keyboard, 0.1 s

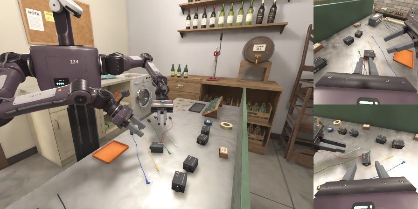R -62 301 558, 77 64 -3, -4 0 -100, 56. L 27 305 640, -3 52 -86, -100 0 3, 15. Camera 400, 0 32 95, 100 -1 0

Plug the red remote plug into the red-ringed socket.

R> a3 r5 s1 L> d1 r4 w2
